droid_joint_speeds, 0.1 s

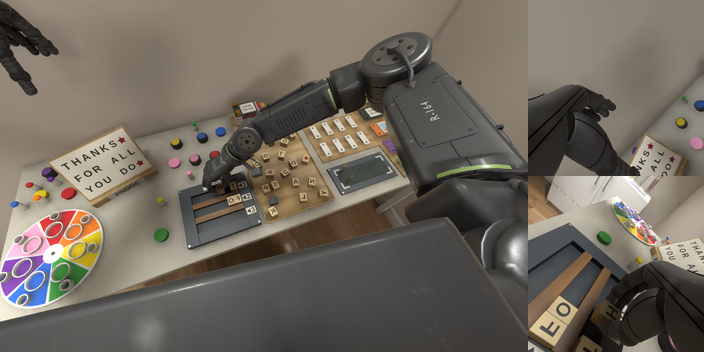R joints 89 20 -121 101 111 -21 -36, 395 57 50, -4 7 -100, -12 99 7, 16, tips 13 27 104, 20 55 105, 6 55 105, -8 36 47, -18 35 43. L joints 148 62 -124 117 92 -72 51, 482 260 393, 0 0 -100, -100 0 0, 81, tips 13 10 103, 18 -89 104, 3 -90 105, -11 -90 102, -24 -88 86. Torso joints 735. Base. Head -13 61. Camera 118 -14 587, 47 -10 -88, -22 -98 0

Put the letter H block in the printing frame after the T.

[-0.03, 0.00, 0.00, -0.02, -0.01, 0.00, -0.02, 0.99, 0.000, 0.000, 0.000, 0.000, 0.000, 0.000, 0.000, 0.000, 0.000, 0.000, 0.000, 0.000, 0.000, 0.000, 0.000, 0.00, -0.01, 0.00, 0.00, 0.00, 0.00, 0.01, 0.00, 0.000, 0.000, 0.000, 0.000, 0.000, 0.000, 0.000, 0.000, 0.000, 0.000, 0.000, 0.000, 0.000, 0.000, 0.000, 0.000, 0.000, 0.000, 0.00, 0.00, 0.00]
